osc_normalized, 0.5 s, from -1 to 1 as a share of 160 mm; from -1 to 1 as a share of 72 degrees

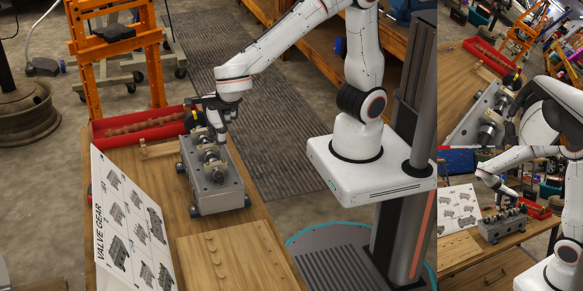R 513 -5 167, 0 0 -100, 2 -100 0, 3, tips 22 49 155, 26 83 158, 9 63 93, -14 60 82, -31 58 74. Base. Camera 758 1172 958, -17 -81 -56, -97 24 -5

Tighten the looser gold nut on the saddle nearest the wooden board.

[0.090, -0.566, 0.143, 0.000, -0.001, -0.006, 0.88, 0.006, 0.006, 0.000, 0.000, 0.000, 0.000, -0.005, 0.002, 0.038, 0.001, 0.002, 0.022, 0.011, -0.019, 0.038, 0.000, 0.000, 0.000]
